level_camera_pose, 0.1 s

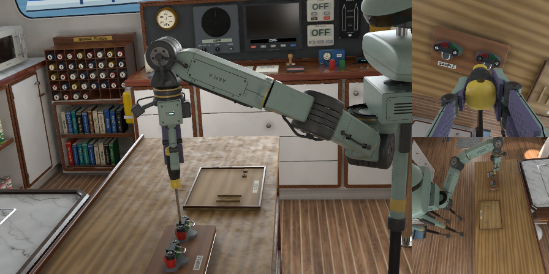R -105 443 1188, 0 100 -1, -11 1 99, 31. Base. Camera 685, -2 31 95, 100 7 0
R474611547500600499489501599031 B500500500

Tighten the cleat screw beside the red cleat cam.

R474611547500600499538500593000
